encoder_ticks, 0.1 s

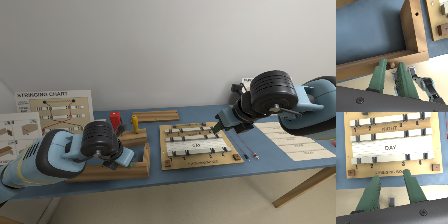R joints 105 58 -67 129 -101 95 60, 445 -239 253, 42 6 -90, 14 -99 0, 40. L joints 81 38 -64 124 -116 98 49, 426 125 121, 24 -12 -96, -46 -89 0, 20. Torso joints 469. Base. Camera 159 -9 546, 82 -8 -57, -10 -99 0
3239,2712,1285,3517,896,3124,2725,40,2967,2477,1318,3464,725,3168,2606,20,469,0,0,2048

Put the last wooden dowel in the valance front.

3239,2712,1285,3517,895,3124,2726,40,3012,2459,1304,3428,791,3194,2610,20,469,0,0,2048
